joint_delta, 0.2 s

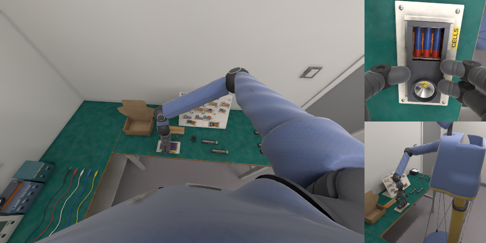R joints 74 12 -114 105 -68 -23 12, 532 70 44, 1 0 -100, -98 17 -1, 38, tips 0 -32 161, 15 29 160, -15 29 160. Torso joints 890. Base. Head -5 55. Camera 130 -10 934, 57 -5 -82, -9 -100 0

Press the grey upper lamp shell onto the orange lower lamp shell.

R498502501497502505494502t500498499i500500500m500500500 B500500500
